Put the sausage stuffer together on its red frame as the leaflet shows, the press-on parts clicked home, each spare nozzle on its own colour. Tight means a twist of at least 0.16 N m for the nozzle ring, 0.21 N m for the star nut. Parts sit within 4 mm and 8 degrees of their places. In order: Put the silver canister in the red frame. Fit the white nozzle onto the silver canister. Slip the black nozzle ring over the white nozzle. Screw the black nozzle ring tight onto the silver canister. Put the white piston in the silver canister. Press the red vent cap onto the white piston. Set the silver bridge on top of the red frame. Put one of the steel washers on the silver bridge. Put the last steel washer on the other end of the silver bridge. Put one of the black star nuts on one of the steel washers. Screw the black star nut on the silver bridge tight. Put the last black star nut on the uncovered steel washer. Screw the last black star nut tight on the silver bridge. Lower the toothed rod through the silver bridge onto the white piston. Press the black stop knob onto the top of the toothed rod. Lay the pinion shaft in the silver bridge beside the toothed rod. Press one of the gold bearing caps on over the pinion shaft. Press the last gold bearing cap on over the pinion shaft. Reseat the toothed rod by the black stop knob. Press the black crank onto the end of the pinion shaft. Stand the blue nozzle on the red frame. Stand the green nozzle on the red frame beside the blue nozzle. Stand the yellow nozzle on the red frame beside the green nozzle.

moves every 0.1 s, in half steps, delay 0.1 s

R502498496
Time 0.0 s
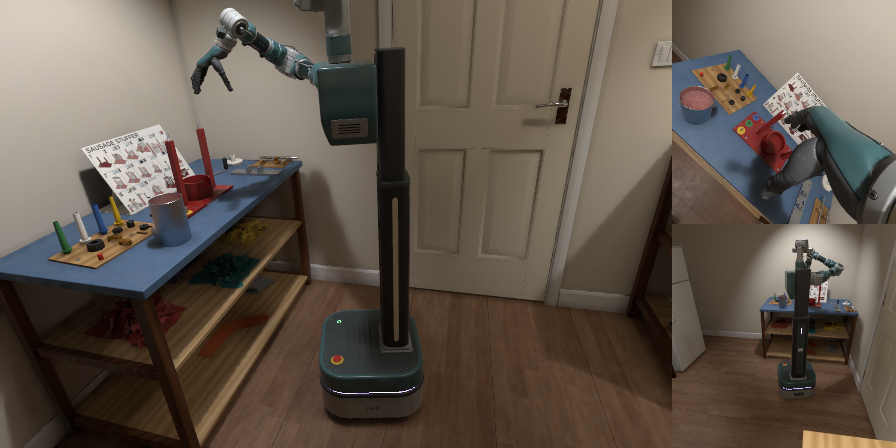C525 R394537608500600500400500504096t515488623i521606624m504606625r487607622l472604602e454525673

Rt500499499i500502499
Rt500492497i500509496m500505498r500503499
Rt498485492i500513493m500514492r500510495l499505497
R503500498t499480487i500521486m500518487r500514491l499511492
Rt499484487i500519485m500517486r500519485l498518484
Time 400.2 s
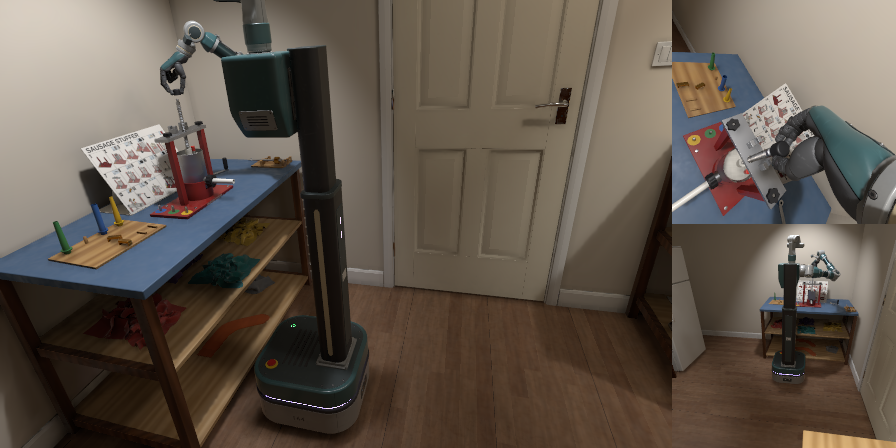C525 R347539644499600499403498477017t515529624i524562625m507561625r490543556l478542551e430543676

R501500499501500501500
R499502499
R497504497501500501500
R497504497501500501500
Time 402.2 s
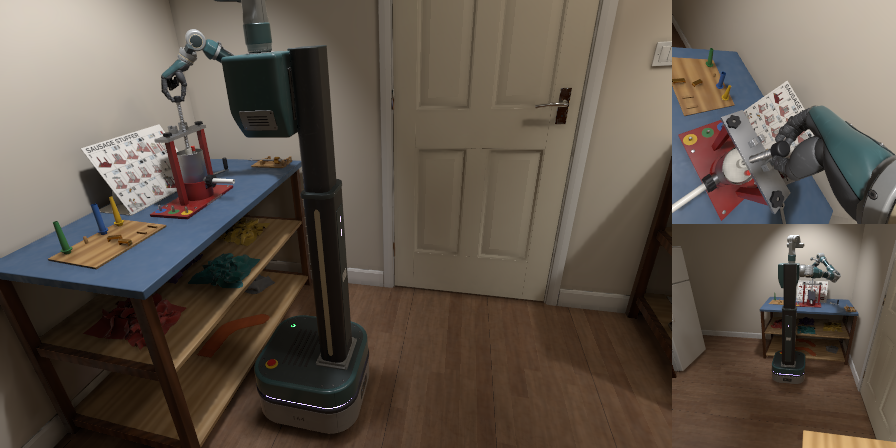C525 R346546644496600500403497477017t515529624i524562625m507560625r490543556l478542551e433546677

R500512497t503522493m499490496
Rt503521493
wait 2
R501510499
R501506499
R502502496
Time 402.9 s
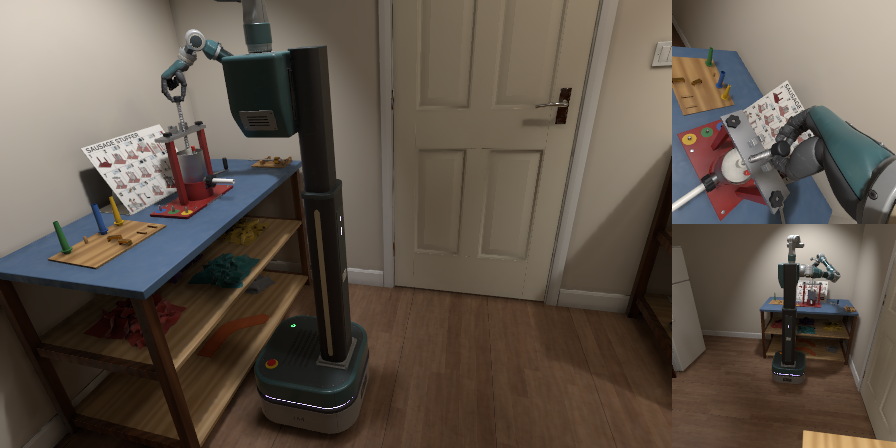C525 R346546644497600500403497477017t515530624i523562625m506560625r490543556l478542551e432546677

R502498496
R503496497
R503492497
R503490497t502515496i499492498m500494498
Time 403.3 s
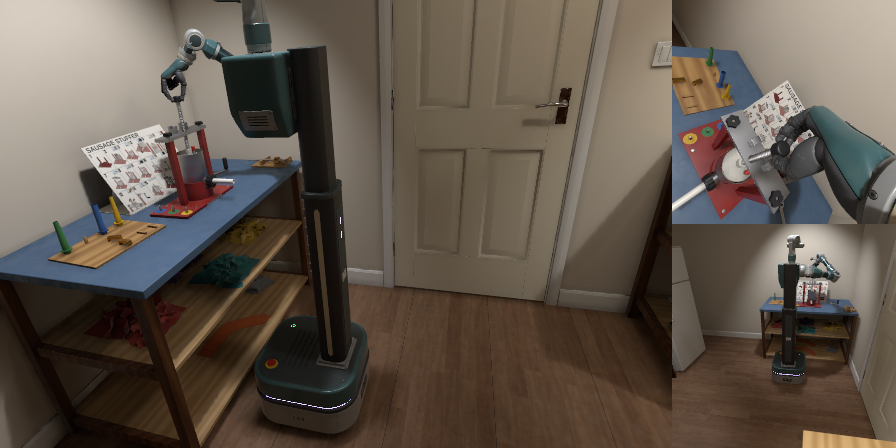C525 R346546645497600500403498477017t515530624i523562625m506560625r490543556l478542551e432545677

R502492496i499491497m500493497
Rt501518495i499490497m500492497
Rt501520493i498489496m500491496
Rt501521493i498489496m500490496
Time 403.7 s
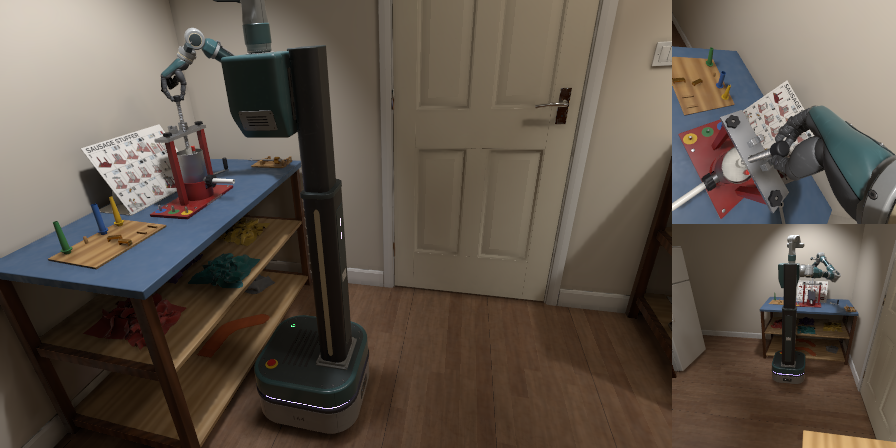C525 R346545645497600500403498477017t516530624i524562625m506560625r490543556l478542551e432545677

hold
R502500496
hold
R503500497
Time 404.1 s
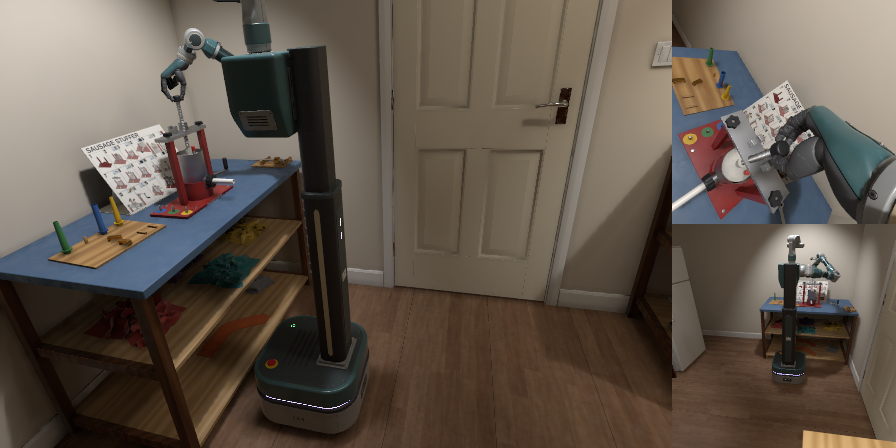C525 R346545644497600500403497477017t515530624i524562625m506560626r490543556l478542551e432545677

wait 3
Rt501511497i499494498m500495498
Rt501500500i500499500m500499500
Rt500499500i500501500m500501500
Rt500499500i500502500m500502500
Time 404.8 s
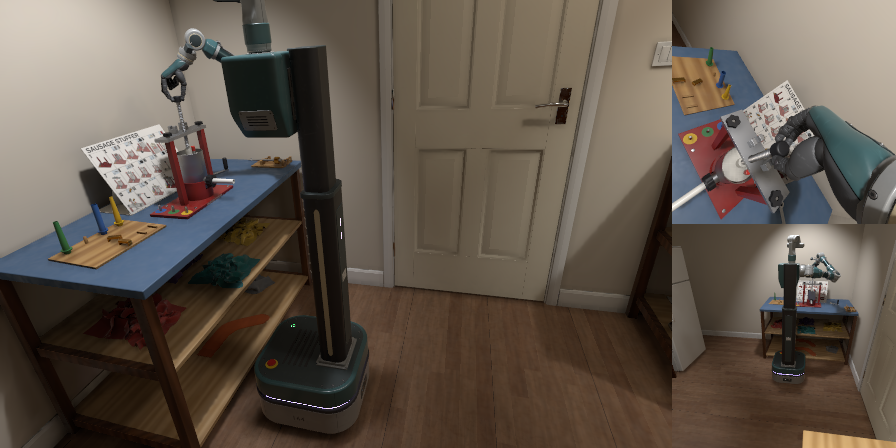C525 R346546644497600500403497477018t516528625i524562625m506561626r490543556l478542551e432545677

Rt500499500i500502500m500503500
Rt500498500i500503500m500503500
Rt499492500i500508500m500510500r500498504l500499503
Rt499493500r500499504
Rt500496500i499506500r500498507l501498506
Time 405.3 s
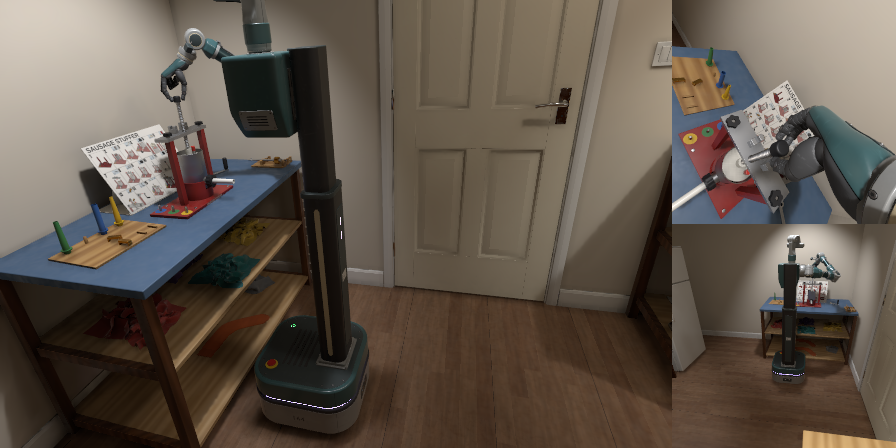C525 R346545644497600500403497477027t515525625i524568625m506566626r490543557l478541551e432545677

Rr500500504l500499503
Rr500500503
Rr500500502l500500502
R502486496t500496500i500504500m500504499
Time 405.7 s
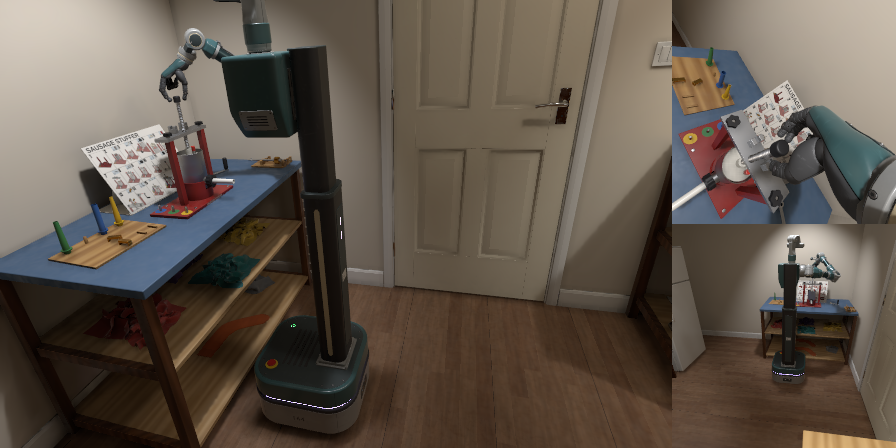C525 R346545644497600500403498477038t515520625i524573625m506573626r490541563l478540556e432545677

R503466497t500495500i500505500m500506499r500500502
R510454505501496499500r500500502l500500502
R522460518503492497500m500502500r500499501
R538478536506486495500r500499501
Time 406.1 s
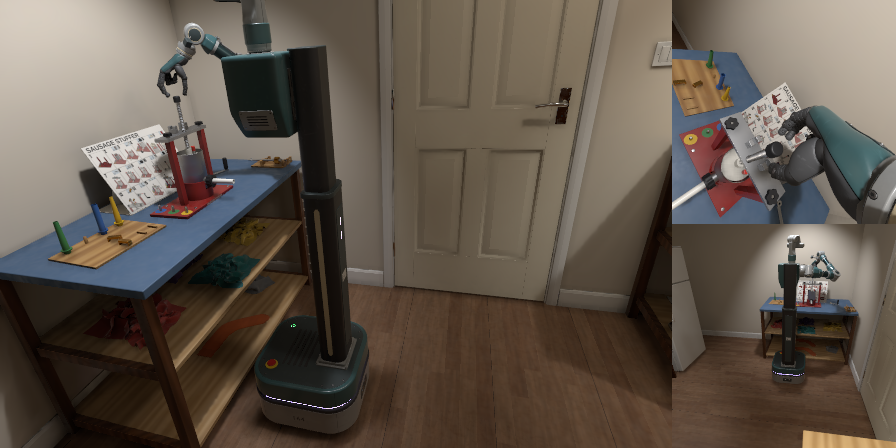C525 R347540645498600501403498476047t515516625i524578625m506578625r490541565l478539558e430543676

R555502555509480492500
R566522567509476489500l501500500
R569536570509474489500
R566546570509476489500
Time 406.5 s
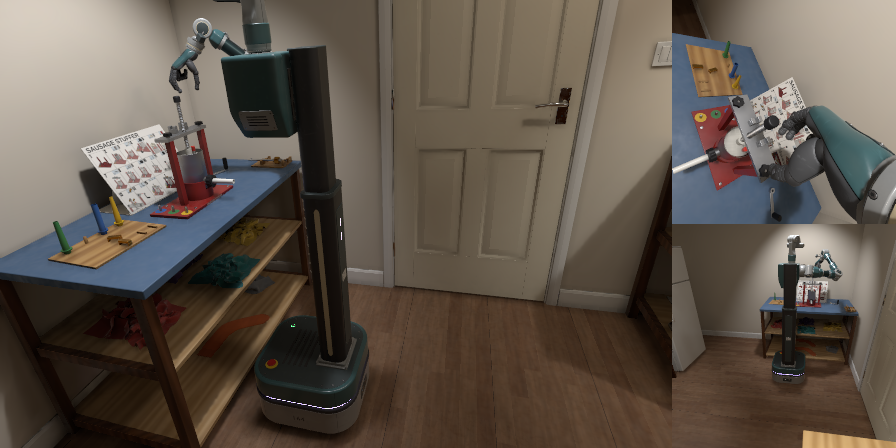C525 R357540656502600506407505463048t515516625i524578625m506578625r490540566l478539559e439541679

R562554568508478490500
R559560565508478490500
R556566565508478490500
R555568564508480490500
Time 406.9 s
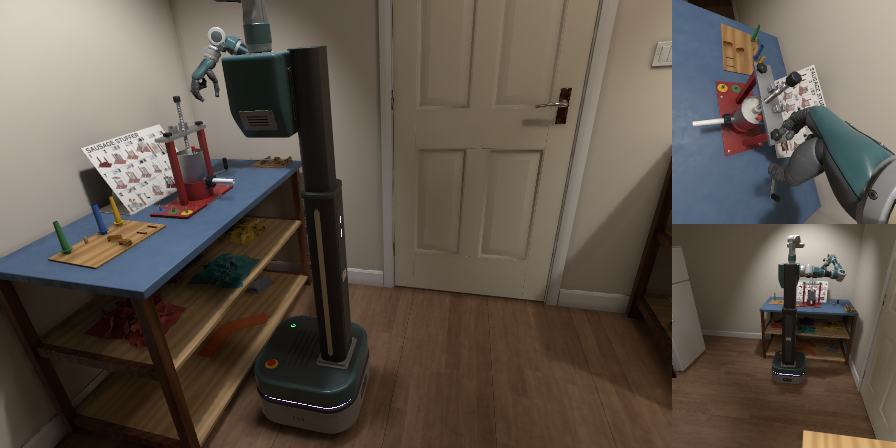C525 R370551672507599513415513448048t515516625i524578625m506578625r490540566l479539559e456539681

R552570564509482492500
R549574561507480493500
R548578559507480493500
R546578560507482493500
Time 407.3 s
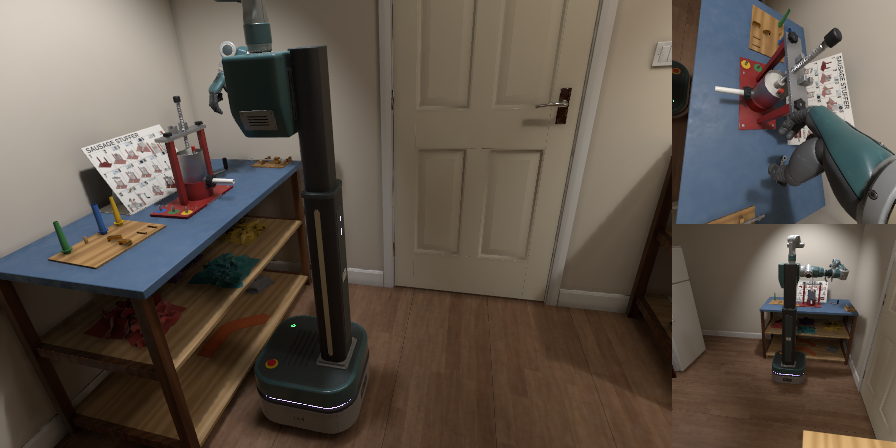C525 R381566686511597520425521438048t515516625i524578625m506578625r490540566l479539559e469534680

R545578559509482492500
R544580557508482490500
R541582557506482492500
R541582557507482493500
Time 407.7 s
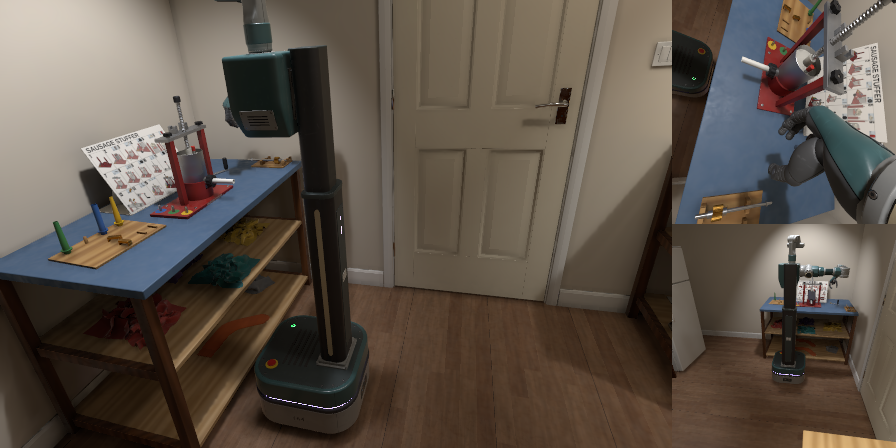C525 R390584700513595527435529430048t515516625i524578625m506578625r490540566l479539559e474530680

R542582556509480492500
R544582557509480492500
R542580559509480492500
R544580560509478492500
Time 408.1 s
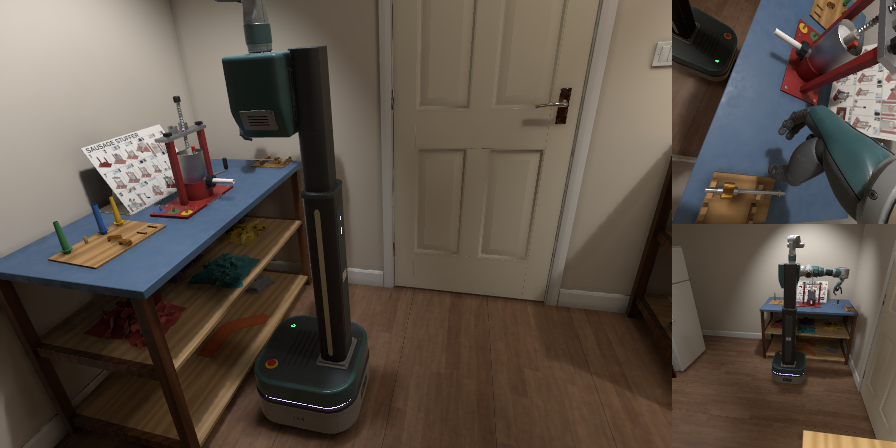C525 R398602713514593534447536423048t515516625i524578625m506578625r490540566l479539559e472534680

R544580557508478490500
R545576556509478492500e473542500
R544572555509478492500e469542498
R537560547509482492500
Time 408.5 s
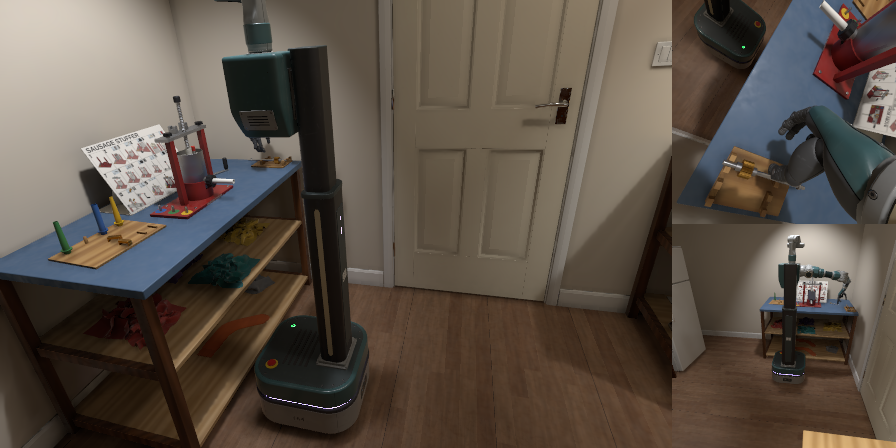C525 R407619727514590541462543418048t515516625i524578625m506578625r490540566l479539559e468542680

R528548534507486493500
R517528519504490496500
R508510506
hold
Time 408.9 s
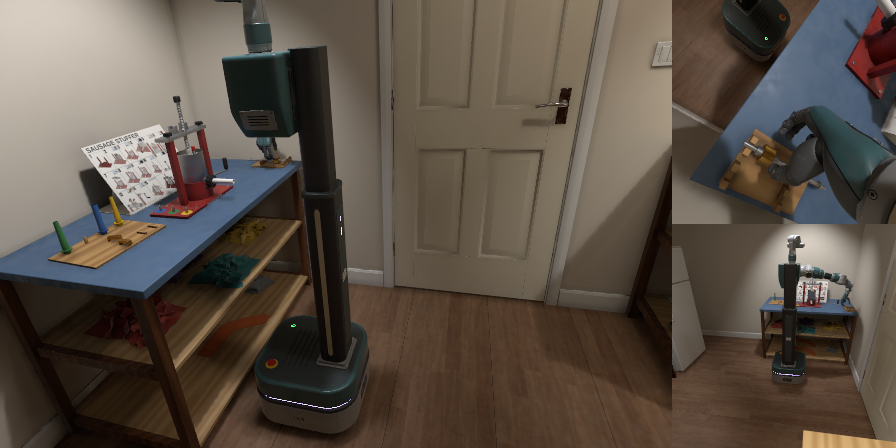C525 R413630735513587547473549417048t515516625i524578625m506578625r490540566l479539559e463549679

hold
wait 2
R502496496
hold
R502496496
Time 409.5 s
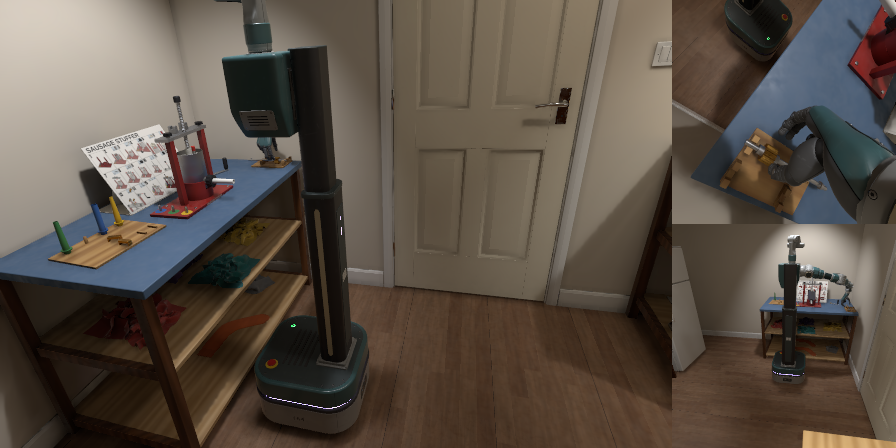C525 R413630736513587547473549417048t515516625i524578625m506578625r490540566l479539559e463549679

hold
hold
R503510503
R504524510503500500500
R505534517
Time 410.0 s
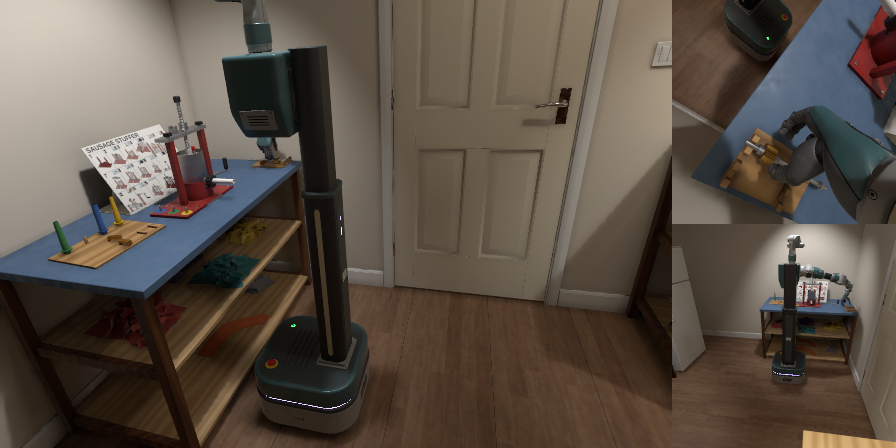C525 R414631736513587547473549417048t515516625i524578625m506578625r490540566l479539559e463549679

R507536520
R508532515
R505522509
R506510503
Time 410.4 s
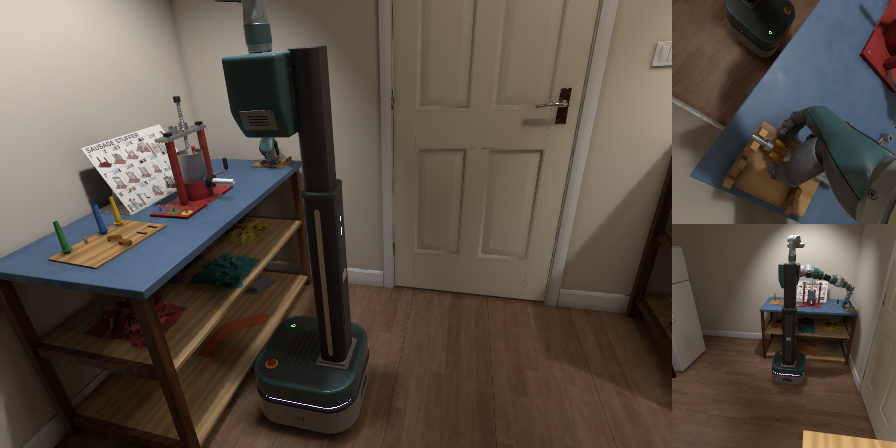C525 R414638740513587548473549417048t515516625i524578625m506578625r490540566l479539559e456556677

hold
hold
Rt500503500i500497500m500497500
Rt500505500i500495500m500495500
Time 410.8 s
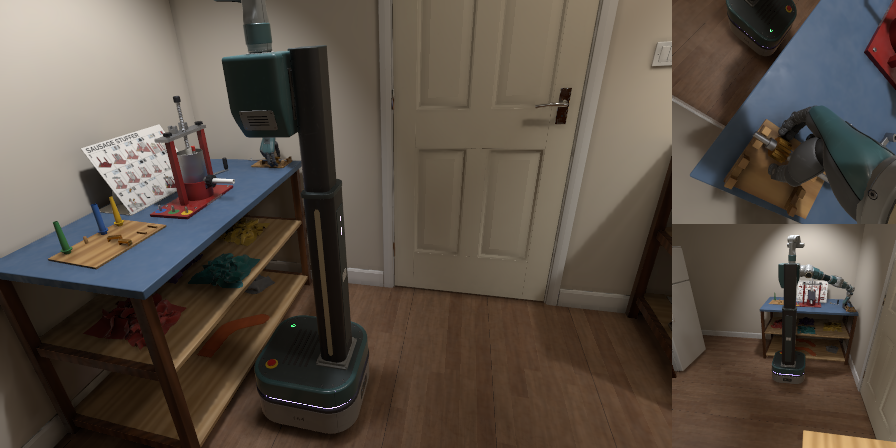C525 R415640741513587548473550417047t515516625i523578625m506578625r490540566l479539559e455557677

Rt500505500
Rt500505500i500495500m500495500
Rt500505500i500495500m500495500
Rt500505500i500495500m500495500
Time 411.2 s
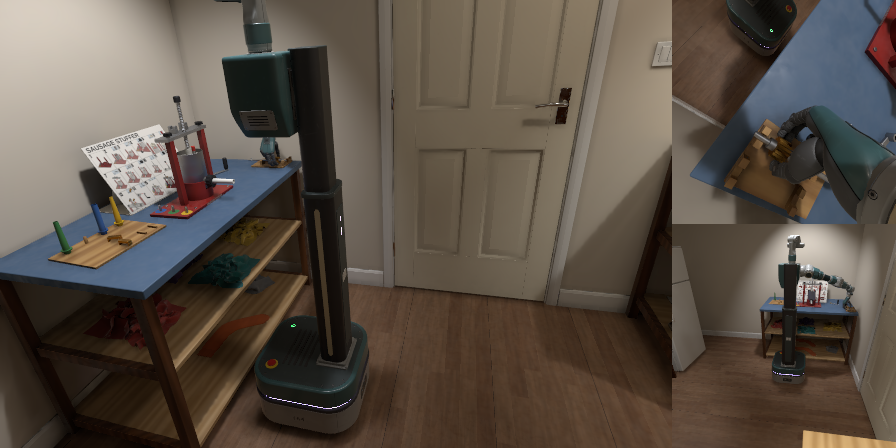C525 R415640741513587548473550417035t515521625i523572625m506572625r490540566l479539559e455557677

Rt500505500i500495500m500495500
Rt500505500i500495500m500495500
Rt500507498i500497499m500497499
Rt502521493i499490497m500491496r500500498l500500498
Rt503534486i498484494m499485493r500500497
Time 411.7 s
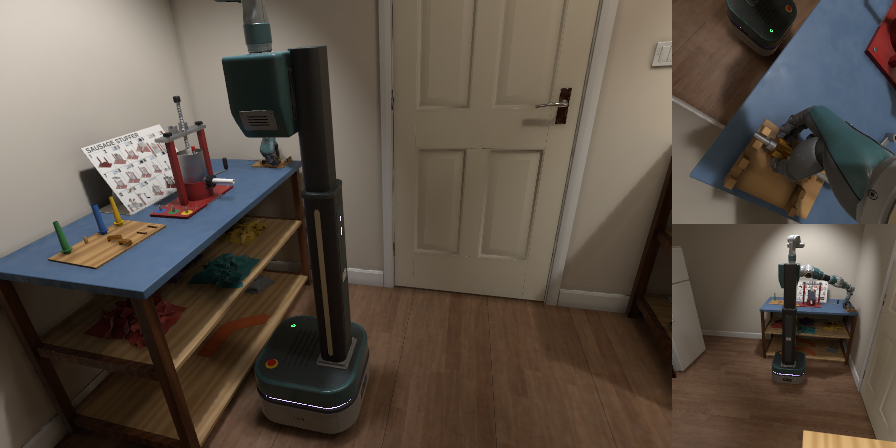C525 R415640741513587548473550417027t515526625i524568625m506568625r490540566l479539559e455557677

Rt504537483i498481493m499482492l501500497
Rt504537484i498480493m499482492r500500497
Rr500500497l501500498
Rr500500497l500500498
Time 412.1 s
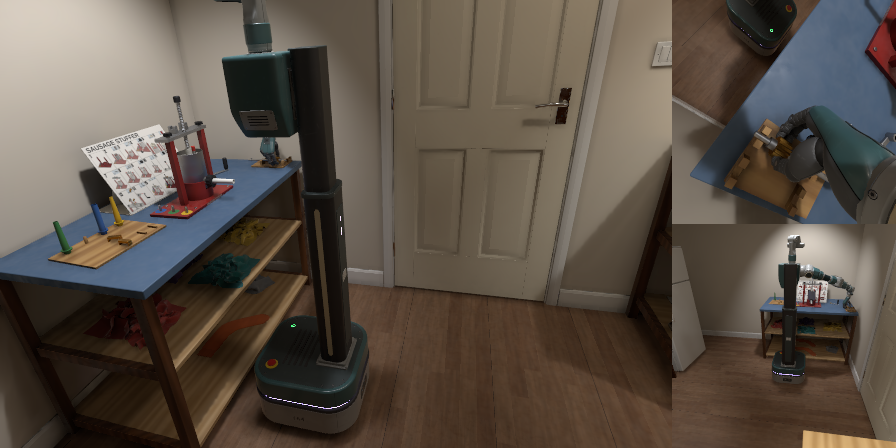C525 R415640741513587548473550417024t515528624i524567625m506567625r490540562l479539556e455557677

Rm499482492r500500497l500500498
hold
Rr500501497l500501498
hold
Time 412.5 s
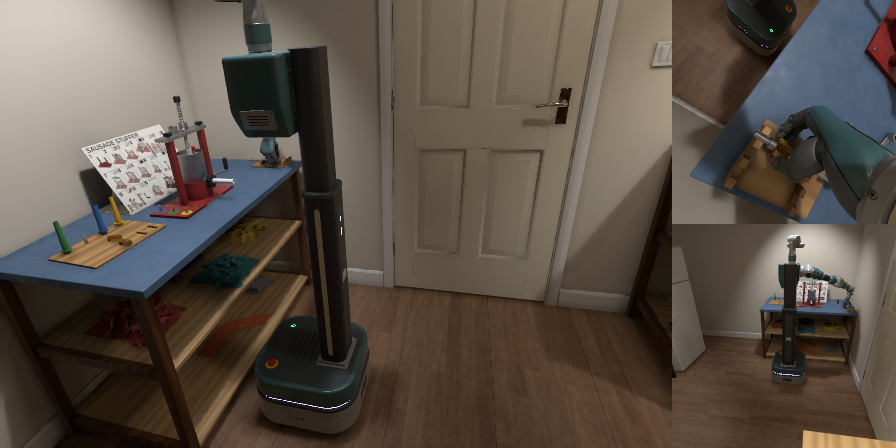C525 R415640741513587548473550418024t515528624i525567625m506567625r491540559l479540554e455557677

hold
R502496493r499501499l500501498
hold
R503496494
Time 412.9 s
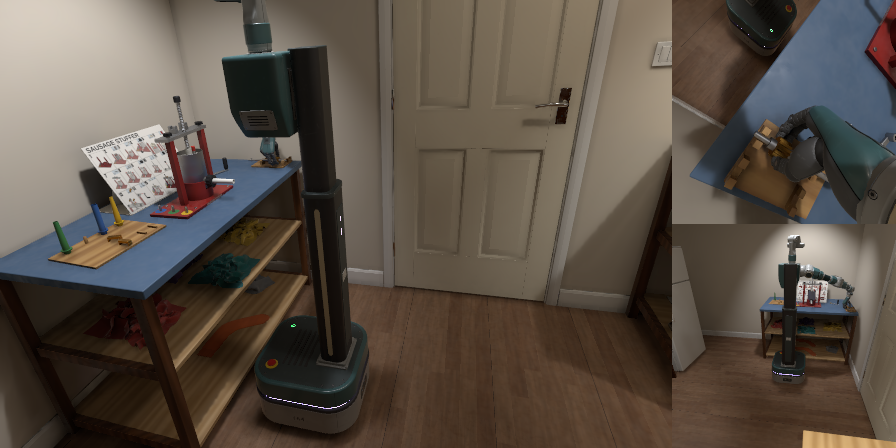C525 R415640741513587548473550417024t515528624i525567625m506567625r490541557l479541552e455557677

Rr500501499
hold
R502488496
R502470496
R503466494
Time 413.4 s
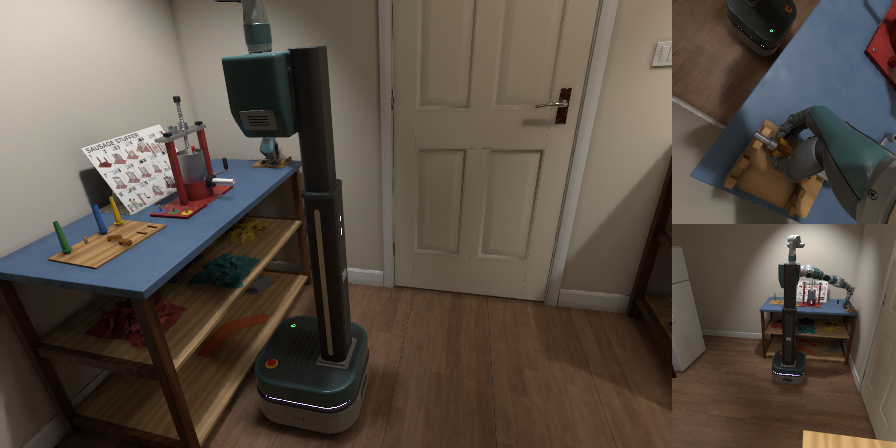C525 R415639741513587548473550417024t515528624i525567625m506567625r490542556l478541551e456556677

R503478494
R503490494
hold
hold
R487482482496508496500t506537484m499481492r500501499
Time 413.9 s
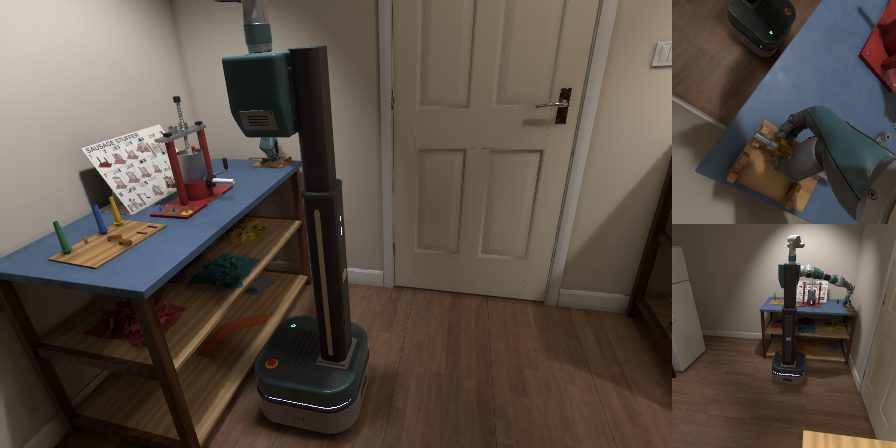C525 R415635741513587548473550417024t514528624i525566625m506567625r490542556l478541551e458554678

R472464466489516491500
R457442452486522488500
R453424448485528486500
R452412447488530487500
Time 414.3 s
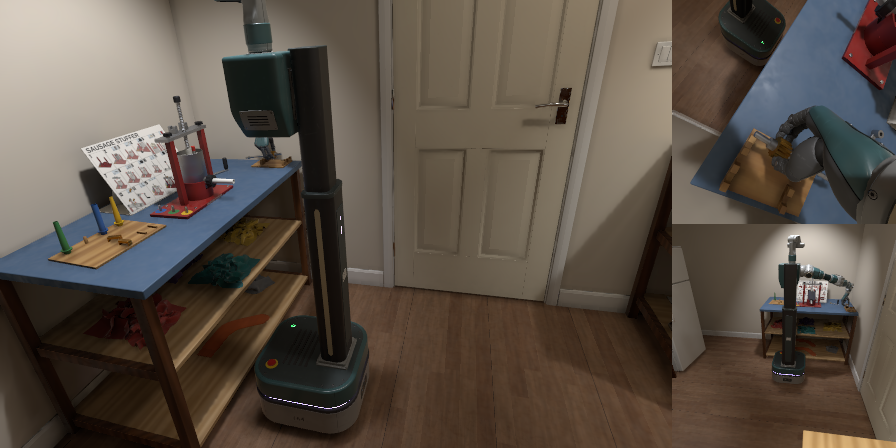C525 R410629735523589540468546417024t515528624i525566625m506567625r490543556l478541551e455553678

R455410447491530490500
R455408447493530493500
R456408445495528494500e488476505
R456408445496528496500
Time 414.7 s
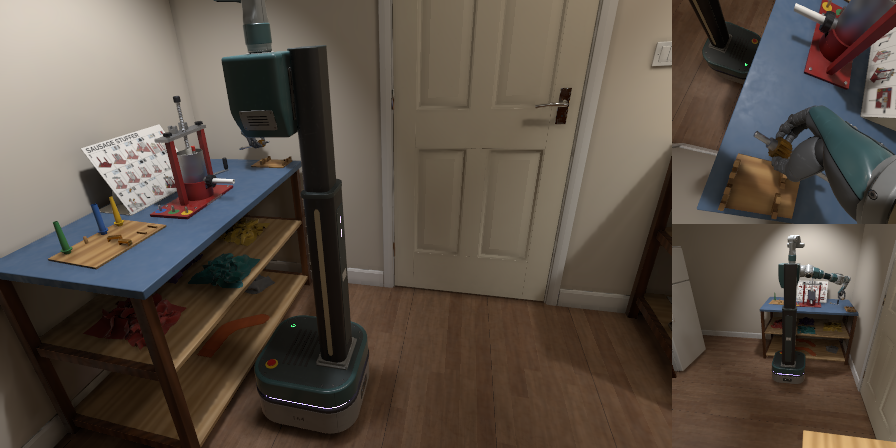C525 R401611724537589527455542422024t515528624i525566625m506567625r490543556l478541551e452549679

R456408445497528497500
R455410444499528499500
R455412441499526499500t507537483i496480493
R454412440499526499500
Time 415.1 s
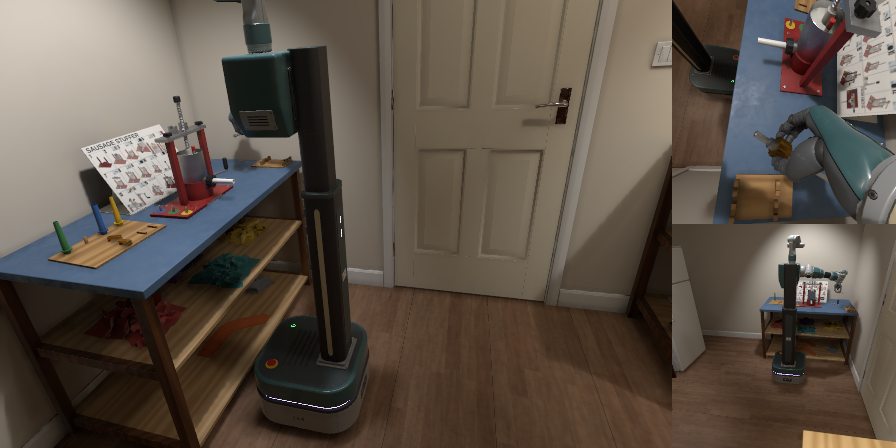C525 R391592712544588516441542431024t515528624i525566625m506567625r490543556l478541551e450545680

R454414440500526500500
R454416437500526500500
R452418435501526499500e469480498
R450418435503528500500e467470500
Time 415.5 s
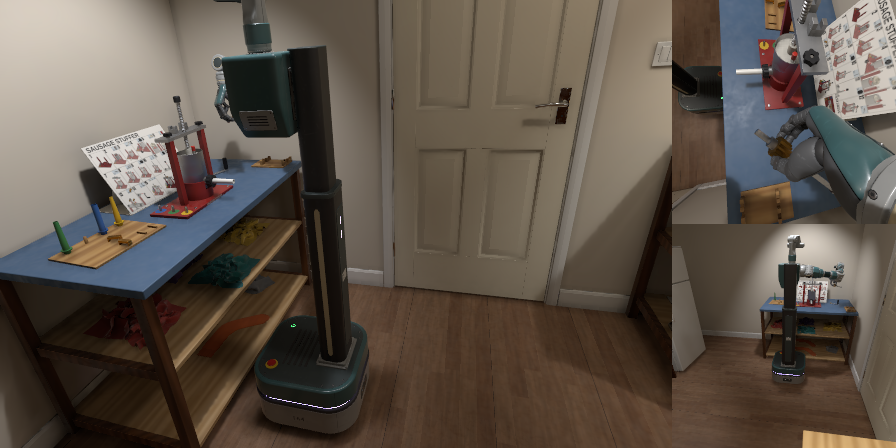C525 R382574700547588507430542443024t517528624i523567625m505566625r490543556l478541551e445543680

R451420434503528500500e469466498
R451424431503526500500e468464497
R448428431503526500500t504537484e458462495
R446430428503526500500e455462492
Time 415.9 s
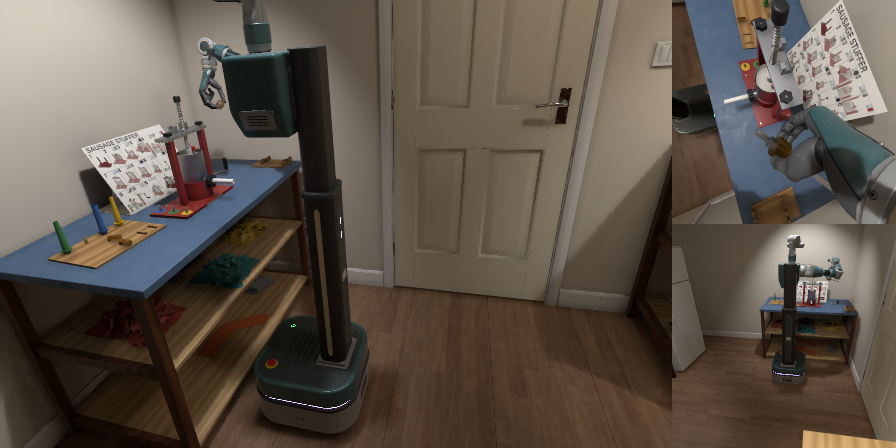C525 R371558686548588499420543458024t517528624i523567625m505566625r490543556l478541551e439535680

R444432426503526500500
R443436425504526499500
R440440422504526499500
R439444420504526499500e457436479
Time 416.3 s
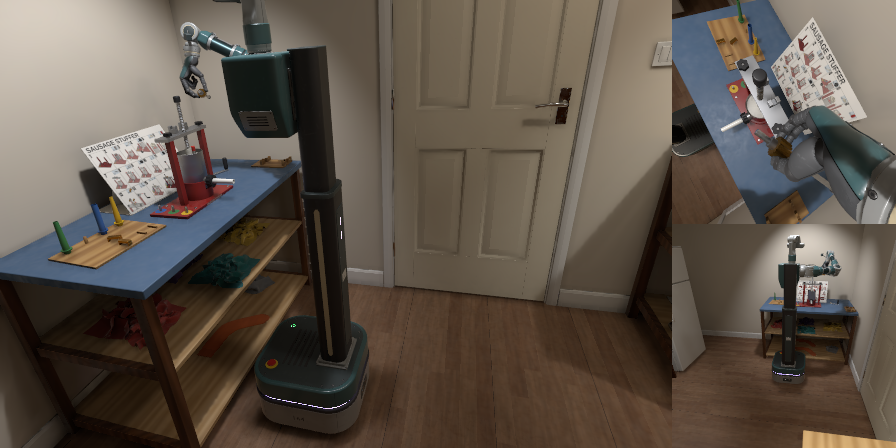C525 R359544670548587491414545475024t517528624i523567625m505566625r490543556l478541551e428529677

R436450420504528496500t503537484e462422475
R436456420506528495500e444440465
R432470419506528492500e429462454
R433488423505526488500e429462448
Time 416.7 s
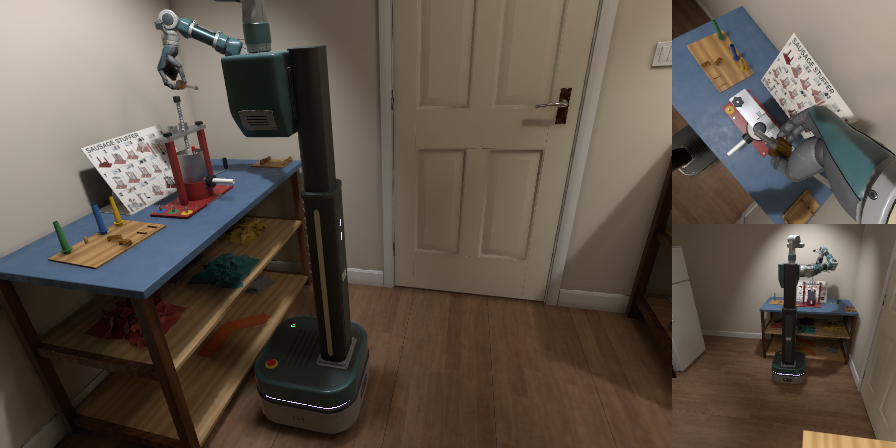C525 R346533654548586484412548493024t516528624i523567625m505567625r490543556l478541551e416516671

R438508432505524482500e433468444
R456532451507520478500
R473554473508516474500e451504458
R493580498509510471500e463514471
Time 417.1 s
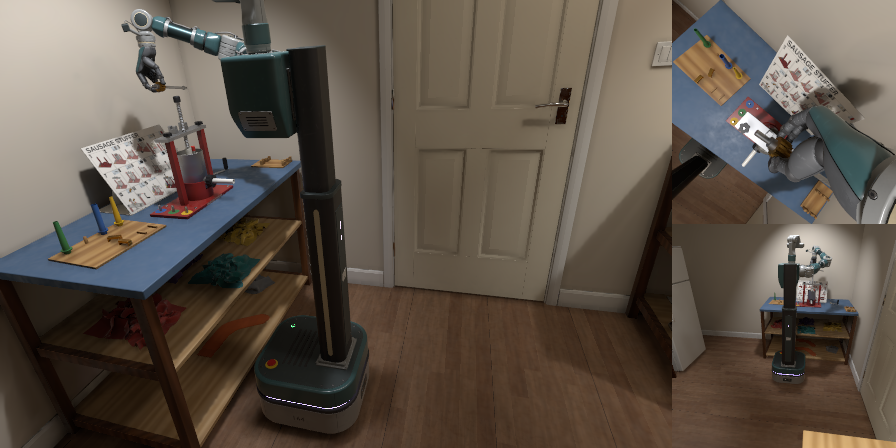C525 R333535639556580478420559510024t515528624i523567625m505567625r490543556l478541551e402510660

R508594515507506469500e468528480
R520598525509502471500e477540489
R525590528507500475500e485538495
R524568524507498481500
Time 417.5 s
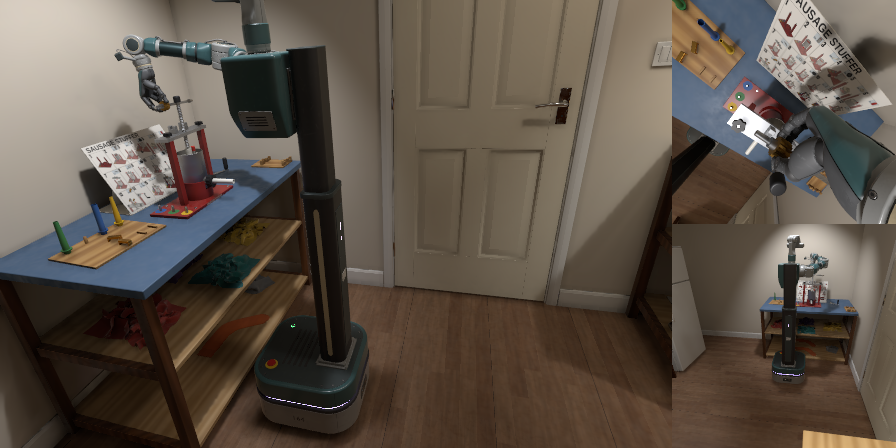C525 R333554642571567479435574517024t515528624i523567625m505567625r490543556l478541551e396516656

R520548517504498486500
R511524506
hold
R503496497503500500500
